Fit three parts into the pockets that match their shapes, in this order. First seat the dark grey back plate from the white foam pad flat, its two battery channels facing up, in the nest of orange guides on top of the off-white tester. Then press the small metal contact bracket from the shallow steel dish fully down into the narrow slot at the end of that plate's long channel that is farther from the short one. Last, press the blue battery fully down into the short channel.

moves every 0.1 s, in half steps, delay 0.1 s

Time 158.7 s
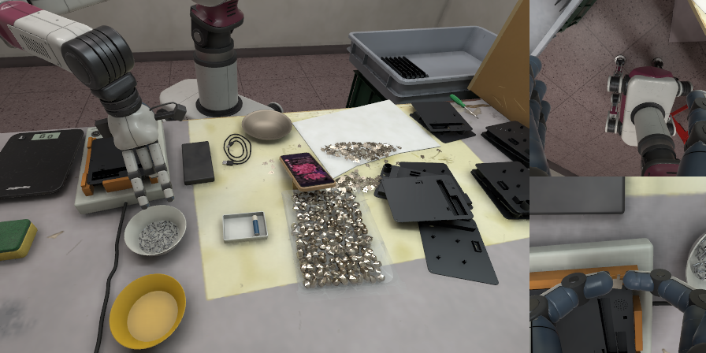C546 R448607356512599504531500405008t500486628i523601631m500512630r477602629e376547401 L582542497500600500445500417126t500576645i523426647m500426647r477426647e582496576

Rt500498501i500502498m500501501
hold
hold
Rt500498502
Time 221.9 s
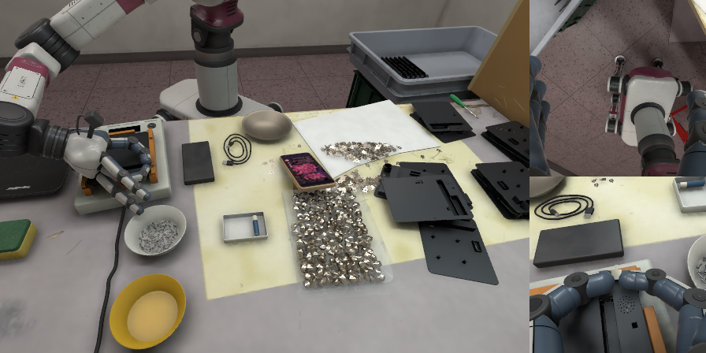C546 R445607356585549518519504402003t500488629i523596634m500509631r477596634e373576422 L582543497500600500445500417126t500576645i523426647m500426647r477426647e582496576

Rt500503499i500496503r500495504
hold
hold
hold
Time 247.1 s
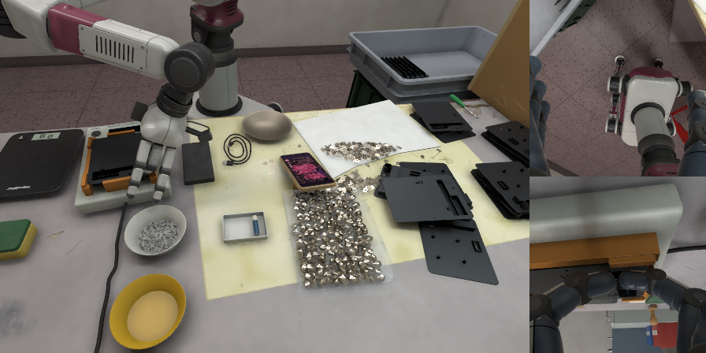C546 R441607358449585486528501404003t500488629i523593637m500509631r477592638e395539383 L582543497500600500445500417126t500576645i523426647m500426647r477426647e582496576

hold
hold
hold
hold
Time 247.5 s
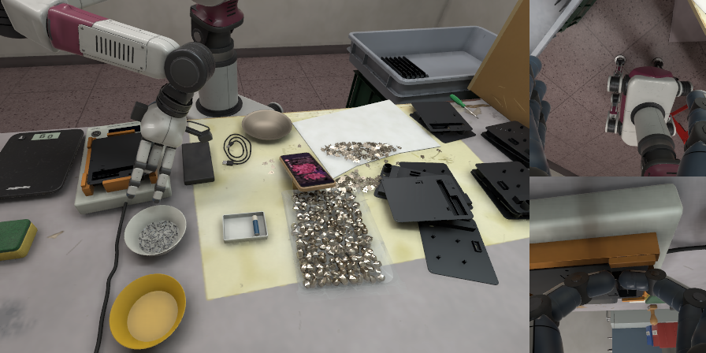C546 R441607358449585486528501404003t500488629i523593637m500509631r477592638e395539383 L582543497500600500445500417126t500576645i523426647m500426647r477426647e582496576

hold
hold
hold
hold
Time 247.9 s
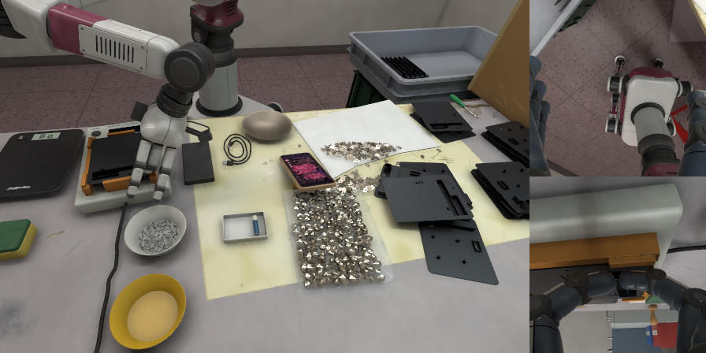C546 R441607358449585486528501404003t500488629i523593637m500509631r477592638e395539383 L582543497500600500445500417126t500576645i523426647m500426647r477426647e582496576

hold
hold
hold
hold
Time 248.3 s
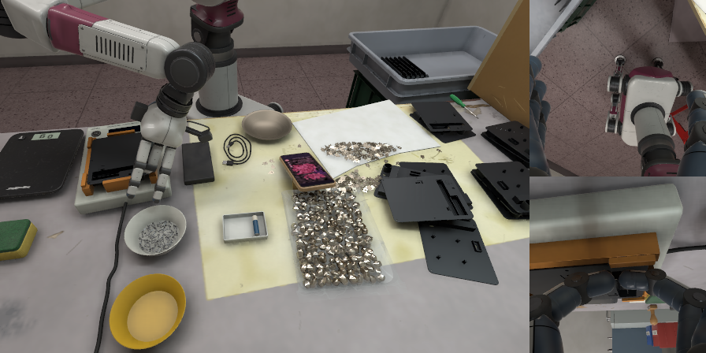C546 R441607358449585486528501404003t500488629i523593637m500509631r477592638e395539383 L582543497500600500445500417126t500576645i523426647m500426647r477426647e582496576

hold
hold
hold
hold
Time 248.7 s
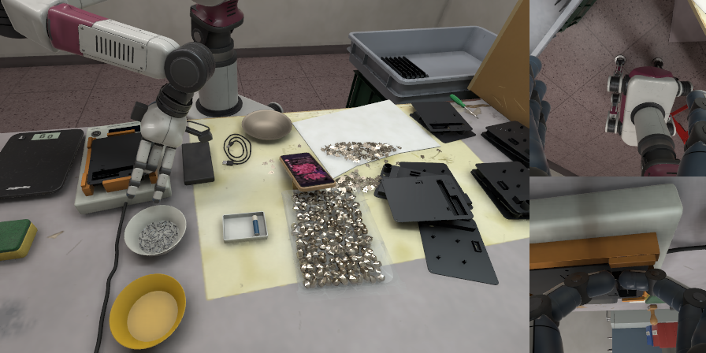C546 R441607358449585486528501404003t500488629i523593637m500509631r477592638e395539383 L582543497500600500445500417126t500576645i523426647m500426647r477426647e582496576

hold
hold
hold
hold
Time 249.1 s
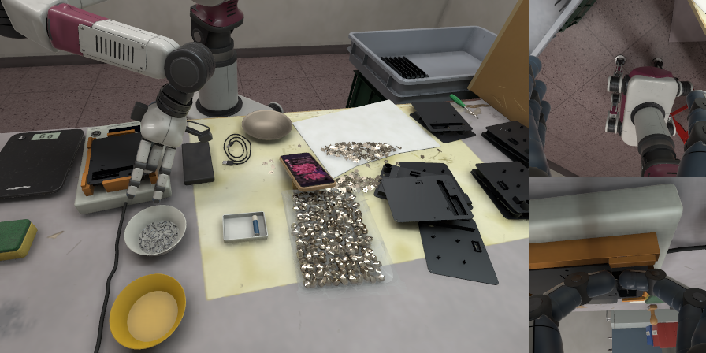C546 R441607358449585486528501404003t500488629i523593637m500509631r477592638e395539383 L582543497500600500445500417126t500576645i523426647m500426647r477426647e582496576

hold
hold
hold
hold
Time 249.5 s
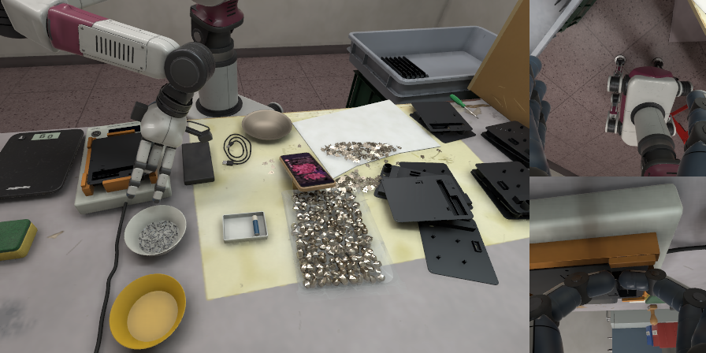C546 R441607358449585486528501404003t500488629i523593637m500509631r477592638e395539383 L582543497500600500445500417126t500576645i523426647m500426647r477426647e582496576

hold
hold
hold
hold
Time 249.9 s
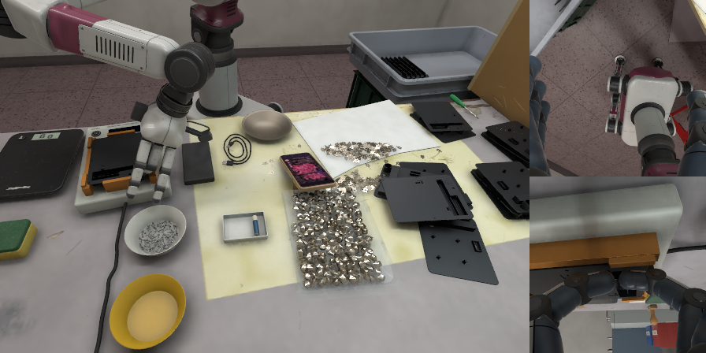C546 R441607358449585486528501404003t500488629i523593637m500509631r477592638e395539383 L582543497500600500445500417126t500576645i523426647m500426647r477426647e582496576

hold
hold
hold
hold
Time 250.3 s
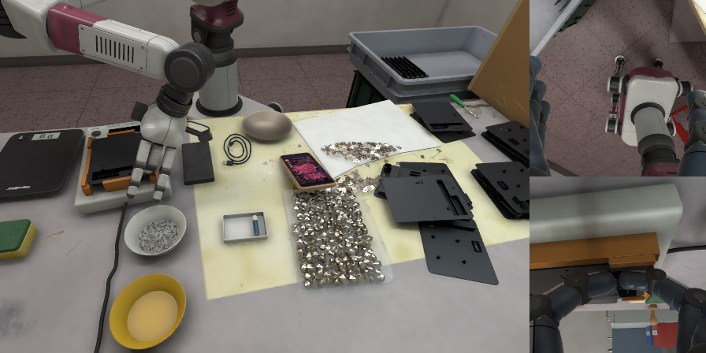C546 R441607358449585486528501404003t500488629i523593637m500509631r477592638e395539383 L582543497500600500445500417126t500576645i523426647m500426647r477426647e582496576

R500502500
hold
hold
hold
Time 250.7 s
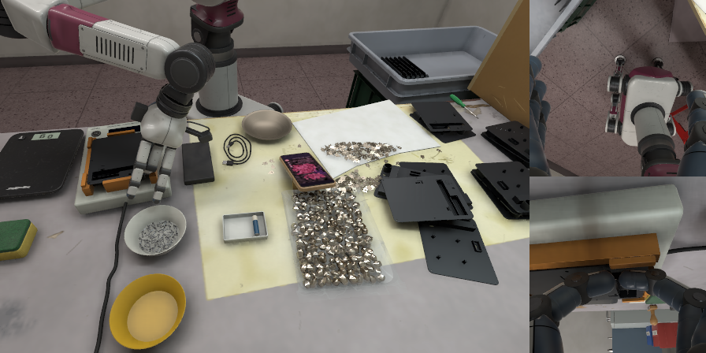C546 R441607358449585486528501404003t500488629i523593637m500509631r477592638e395539383 L582543497500600500445500417126t500576645i523426647m500426647r477426647e582496576

hold
hold
hold
hold
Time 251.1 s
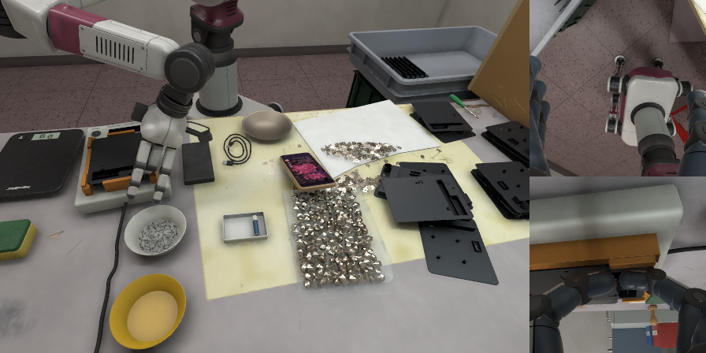C546 R441607358449585486528501404003t500488629i523593637m500509631r477592638e395539383 L582543497500600500445500417126t500576645i523426647m500426647r477426647e582496576

hold
hold
hold
hold
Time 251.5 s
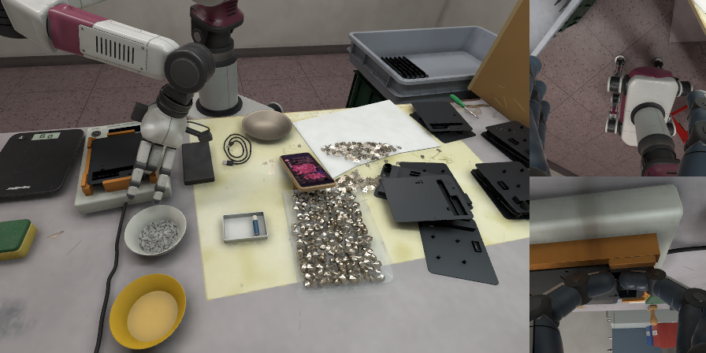C546 R441607358449585486528501404003t500488629i523593637m500509631r477592638e395539383 L582543497500600500445500417126t500576645i523426647m500426647r477426647e582496576

hold
hold
hold
hold
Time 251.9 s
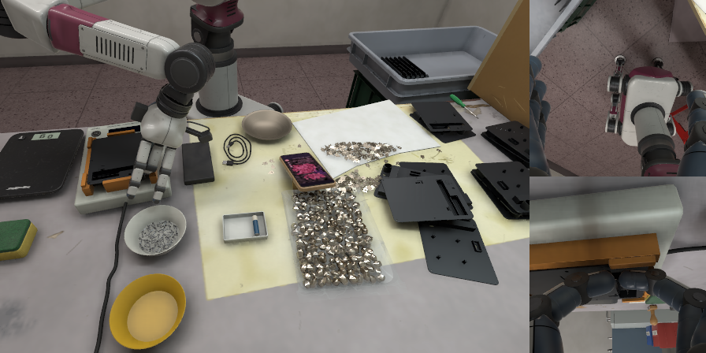C546 R441607358449585486528501404003t500488629i523593637m500509631r477592638e395539383 L582543497500600500445500417126t500576645i523426647m500426647r477426647e582496576

hold
hold
hold
hold
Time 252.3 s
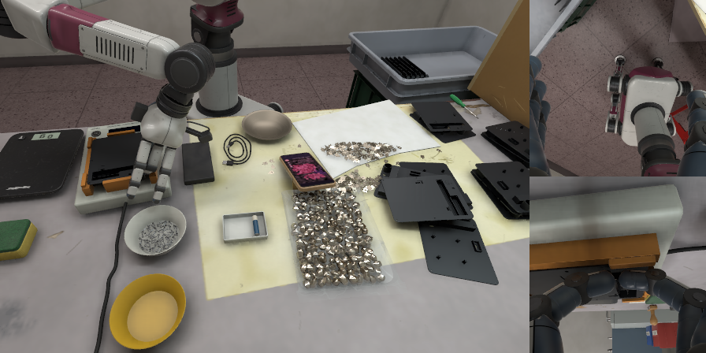C546 R441607358449585486528501404003t500488629i523593637m500509631r477592638e395539383 L582543497500600500445500417126t500576645i523426647m500426647r477426647e582496576

hold
hold
hold
hold
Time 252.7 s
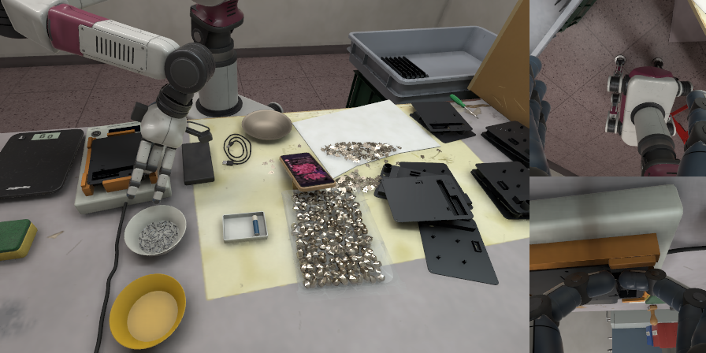C546 R441607358449585486528501404003t500488629i523593637m500509631r477592638e395539383 L582543497500600500445500417126t500576645i523426647m500426647r477426647e582496576

hold
hold
hold
hold
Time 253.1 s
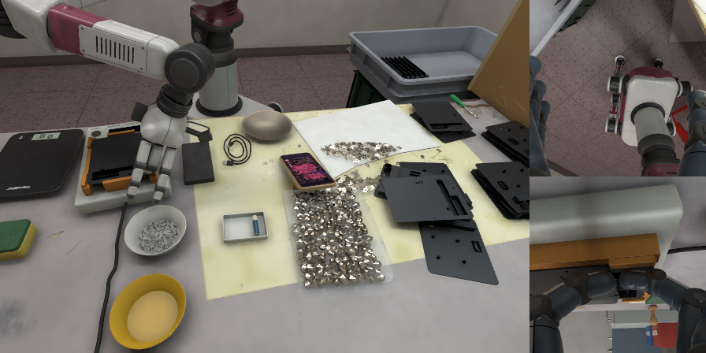C546 R441607358449585486528501404003t500488629i523593637m500509631r477592638e395539383 L582543497500600500445500417126t500576645i523426647m500426647r477426647e582496576

hold
hold
hold
hold
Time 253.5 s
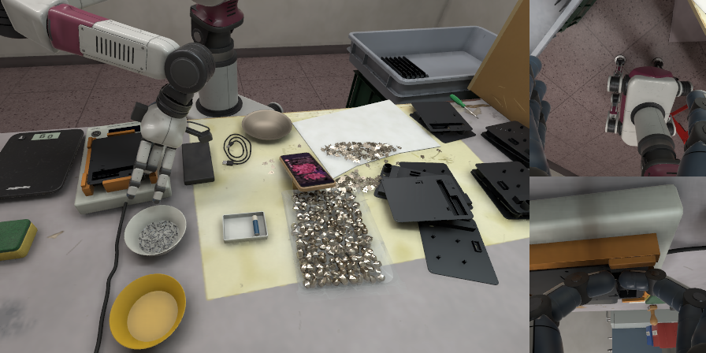C546 R441607358449585486528501404003t500488629i523593637m500509631r477592638e395539383 L582543497500600500445500417126t500576645i523426647m500426647r477426647e582496576

hold
hold
hold
hold
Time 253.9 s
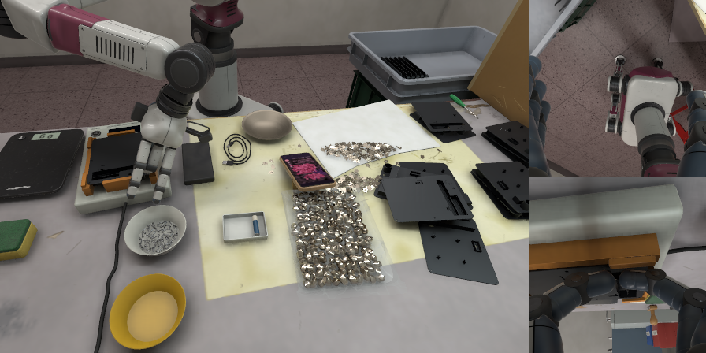C546 R441607358449585486528501404003t500488629i523593637m500509631r477592638e395539383 L582543497500600500445500417126t500576645i523426647m500426647r477426647e582496576

hold
hold
hold
hold
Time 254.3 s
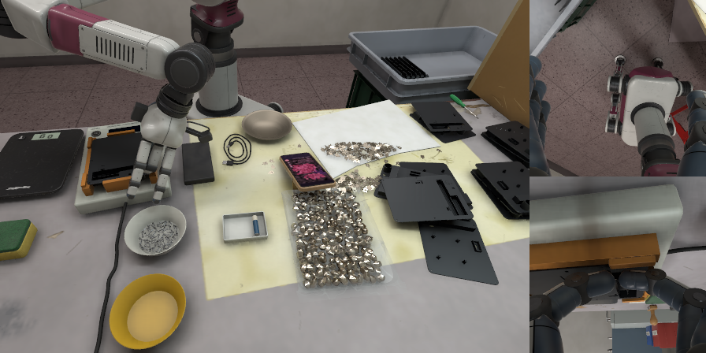C546 R441607358449585486528501404003t500488629i523593637m500509631r477592638e395539383 L582543497500600500445500417126t500576645i523426647m500426647r477426647e582496576

hold
hold
hold
hold
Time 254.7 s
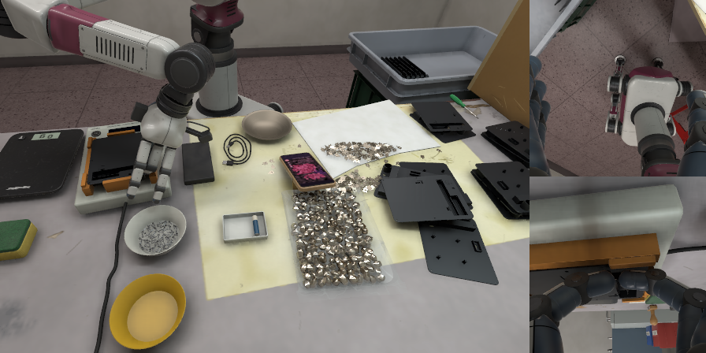C546 R441607358449585486528501404003t500488629i523593637m500509631r477592638e395539383 L582543497500600500445500417126t500576645i523426647m500426647r477426647e582496576

hold
hold
hold
hold
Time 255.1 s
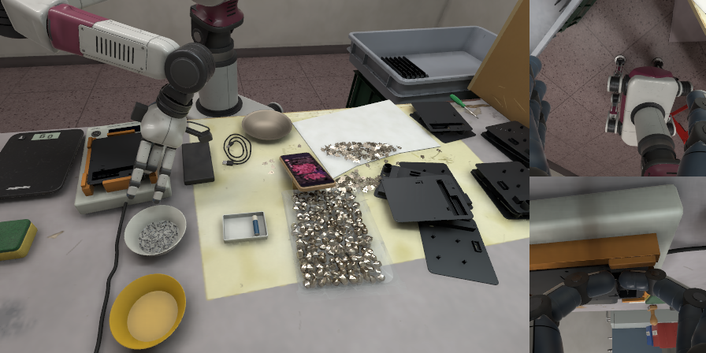C546 R441607358449585486528501404003t500488629i523593637m500509631r477592638e395539383 L582543497500600500445500417126t500576645i523426647m500426647r477426647e582496576

hold
hold
hold
hold
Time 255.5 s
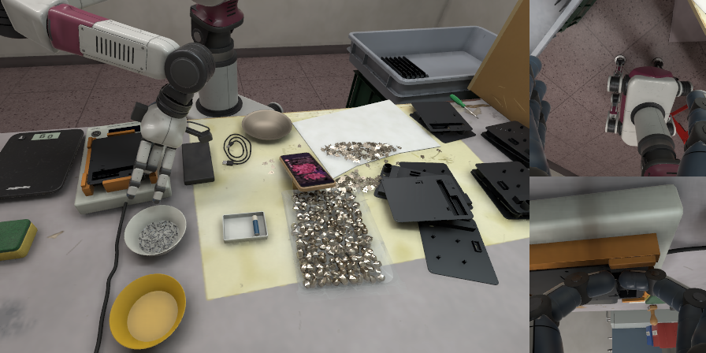C546 R441607358449585486528501404003t500488629i523593637m500509631r477592638e395539383 L582543497500600500445500417126t500576645i523426647m500426647r477426647e582496576

hold
hold
hold
hold
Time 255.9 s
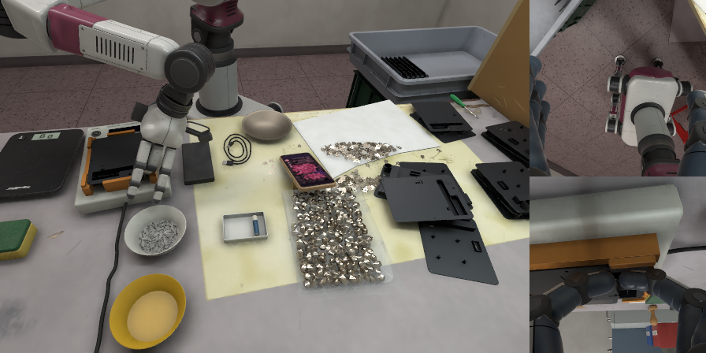C546 R441607358449585486528501404003t500488629i523593637m500509631r477592638e395539383 L582543497500600500445500417126t500576645i523426647m500426647r477426647e582496576

hold
hold
hold
hold
hold
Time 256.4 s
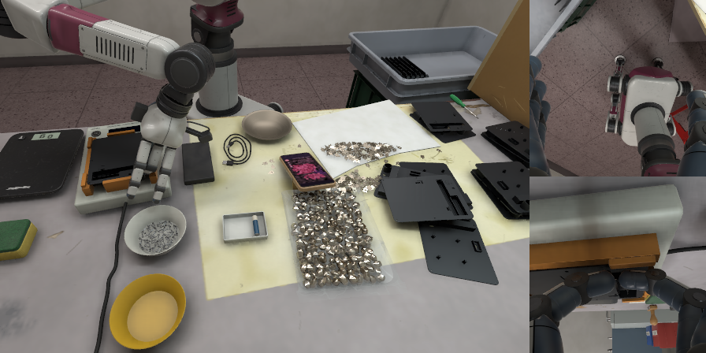C546 R441607358449585486528501404003t500488629i523593637m500509631r477592638e395539383 L582543497500600500445500417126t500576645i523426647m500426647r477426647e582496576

hold
hold
hold
hold
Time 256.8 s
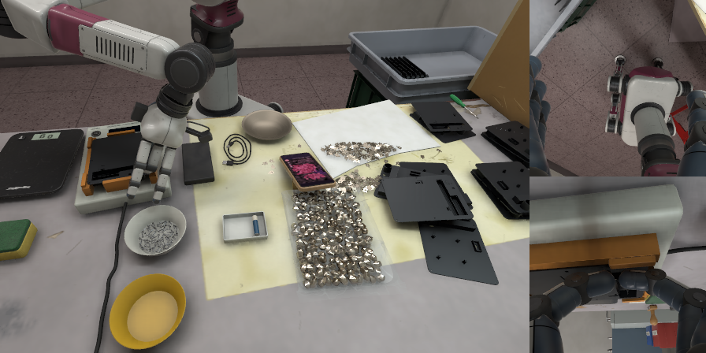C546 R441607358449585486528501404003t500488629i523593637m500509631r477592638e395539383 L582543497500600500445500417126t500576645i523426647m500426647r477426647e582496576

R498500500502500498500
R498500500502500492500
R498500500505500486500
R498500500505500484500
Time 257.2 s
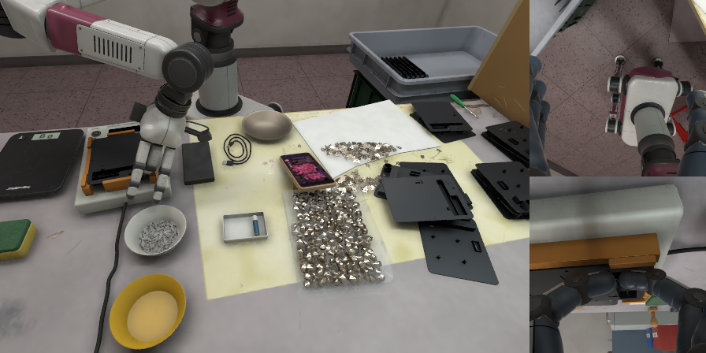C546 R441607358453587487528501404003t500488629i523593637m500509631r477592638e393540385 L582543497500600500445500417126t500576645i523426647m500426647r477426647e582496576

R498500500505500482500
R498500500505500482500
R498500500505500488500
R500500500
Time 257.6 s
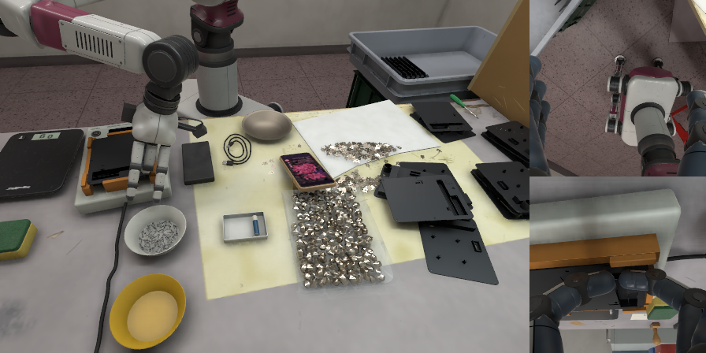C546 R441607358463592490529501404003t500488629i523593637m500509631r477592638e388541389 L582542497500600500445500417126t500576645i523426647m500426647r477426647e582496576

hold
hold
hold
hold
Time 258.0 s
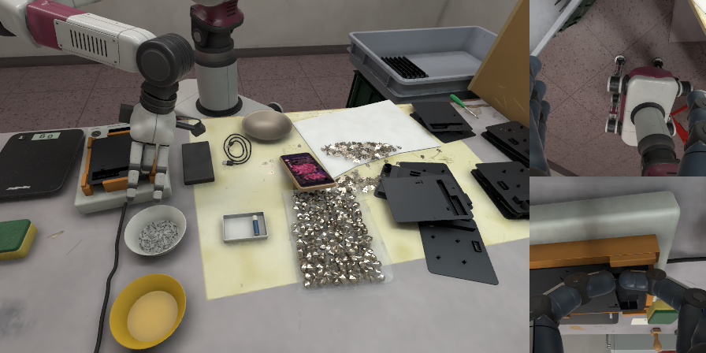C546 R441607358463593491529502404003t500488629i523593637m500509631r477592638e388541389 L582543497500600500445500417126t500576645i523426647m500426647r477426647e582496576

hold
hold
hold
hold
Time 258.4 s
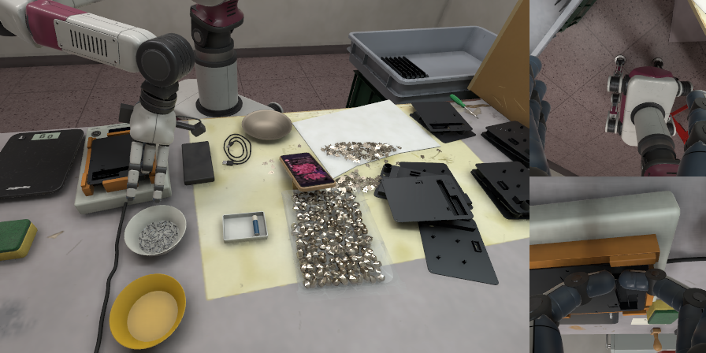C546 R441607358463593491529502404003t500488629i523593637m500509631r477592638e388541389 L582543497500600500445500417126t500576645i523426647m500426647r477426647e582496576

hold
hold
hold
hold
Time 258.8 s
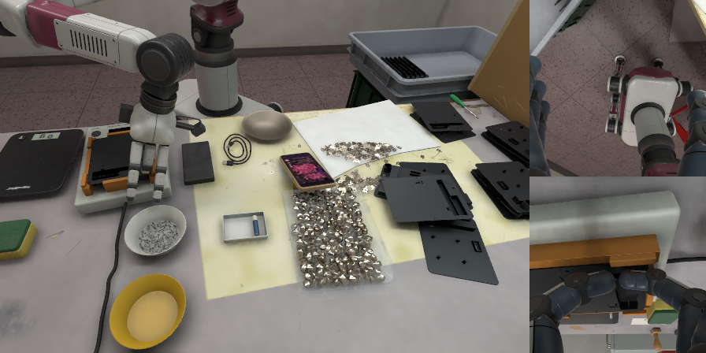C546 R441607358463593491529502404003t500488629i523593637m500509631r477592638e388541389 L582543497500600500445500417126t500576645i523426647m500426647r477426647e582496576

hold
hold
hold
hold
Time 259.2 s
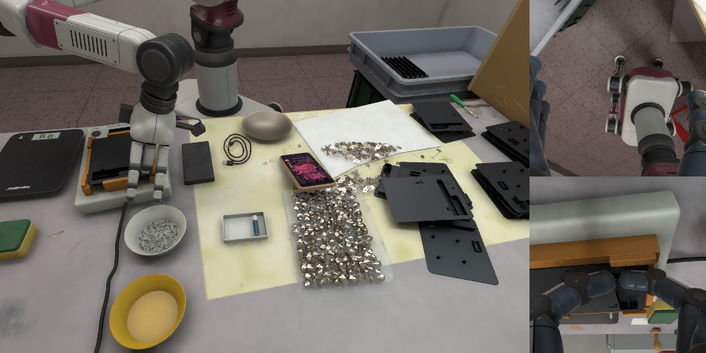C546 R441607358463593491529502404003t500488629i523593637m500509631r477592638e388541389 L582543497500600500445500417126t500576645i523426647m500426647r477426647e582496576

hold
hold
hold
hold
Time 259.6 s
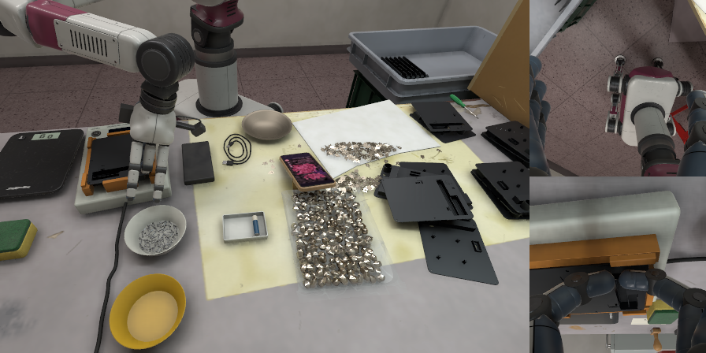C546 R441607358463593491529502404003t500488629i523593637m500509631r477592638e388541389 L582543497500600500445500417126t500576645i523426647m500426647r477426647e582496576

hold
hold
hold
hold
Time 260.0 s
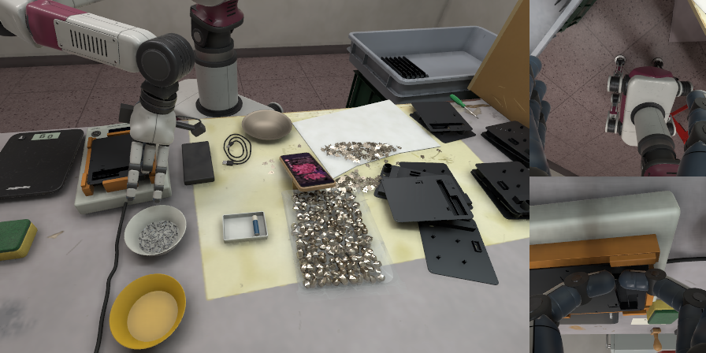C546 R441607358463593491529502404003t500488629i523593637m500509631r477592638e388541389 L582543497500600500445500417126t500576645i523426647m500426647r477426647e582496576

hold
hold
hold
hold
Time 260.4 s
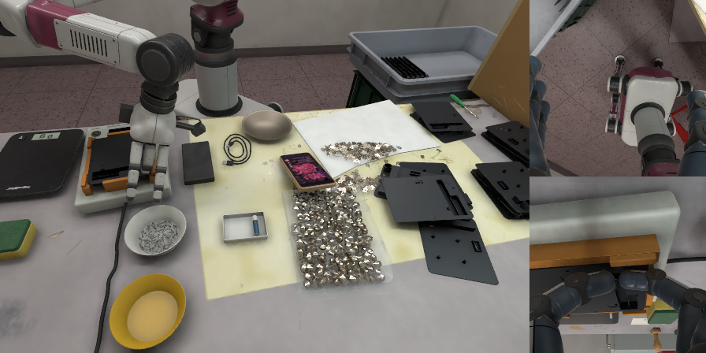C546 R441607358463593491529502404003t500488629i523593637m500509631r477592638e388541389 L582543497500600500445500417126t500576645i523426647m500426647r477426647e582496576

hold
hold
hold
hold
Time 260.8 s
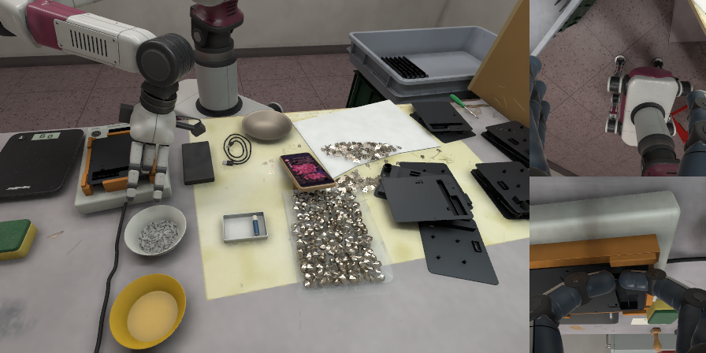C546 R441607358463593491529502404003t500488629i523593637m500509631r477592638e388541389 L582543497500600500445500417126t500576645i523426647m500426647r477426647e582496576

hold
hold
hold
hold
